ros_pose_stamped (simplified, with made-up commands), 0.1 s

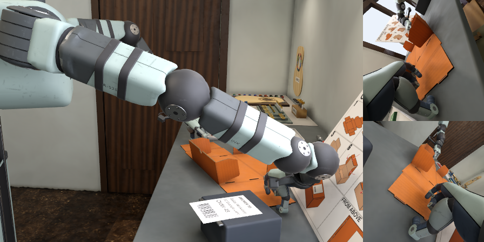R 571 -243 4, -5 20 -98, 8 98 20, 30, tips 12 10 91, 13 69 91, 5 37 62, -8 34 56. L 544 220 4, 28 -13 -95, -26 94 -21, 31, tips 12 -10 91, 13 -69 92, 5 -36 62, -8 -34 55. Base. Camera 166 -906 390, 26 94 -25, 97 -26 1
right_pose: {position: {x: 0.5711, y: -0.2429, z: 0.0038}, orientation: {x: -0.036, y: -0.994, z: -0.101, w: 0.028}}
right_gripper: {position: 0.0304}
right_thumb: {thumb_x: 0.0125, thumb_y: 0.0098, thumb_z: 0.0907}
right_index: {index_x: 0.0131, index_y: 0.0688, index_z: 0.0914}
right_middle: {middle_x: 0.0053, middle_y: 0.0367, middle_z: 0.0621}
right_ring: {ring_x: -0.0085, ring_y: 0.0340, ring_z: 0.0556}
left_pose: {position: {x: 0.5435, y: 0.2197, z: 0.0040}, orientation: {x: -0.144, y: 0.977, z: -0.087, w: 0.132}}
left_gripper: {position: 0.0307}
left_thumb: {thumb_x: 0.0122, thumb_y: -0.0097, thumb_z: 0.0907}
left_index: {index_x: 0.0130, index_y: -0.0694, index_z: 0.0916}
left_middle: {middle_x: 0.0052, middle_y: -0.0365, middle_z: 0.0623}
left_ring: {ring_x: -0.0085, ring_y: -0.0336, ring_z: 0.0554}
base: {forward: 0.0000, left: 0.0000, turn_left: 0.000}

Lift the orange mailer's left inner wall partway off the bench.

right_pose: {position: {x: 0.5704, y: -0.2388, z: 0.0015}, orientation: {x: -0.036, y: -0.994, z: -0.103, w: 0.031}}
right_gripper: {position: 0.0307}
right_thumb: {thumb_x: 0.0129, thumb_y: 0.0099, thumb_z: 0.0909}
right_index: {index_x: 0.0131, index_y: 0.0689, index_z: 0.0914}
right_middle: {middle_x: 0.0052, middle_y: 0.0369, middle_z: 0.0628}
right_ring: {ring_x: -0.0085, ring_y: 0.0340, ring_z: 0.0557}
left_pose: {position: {x: 0.5436, y: 0.2157, z: 0.0021}, orientation: {x: -0.144, y: 0.977, z: -0.087, w: 0.130}}
left_gripper: {position: 0.0310}
left_thumb: {thumb_x: 0.0128, thumb_y: -0.0091, thumb_z: 0.0909}
left_index: {index_x: 0.0133, index_y: -0.0696, index_z: 0.0912}
left_middle: {middle_x: 0.0052, middle_y: -0.0365, middle_z: 0.0628}
left_ring: {ring_x: -0.0085, ring_y: -0.0336, ring_z: 0.0548}
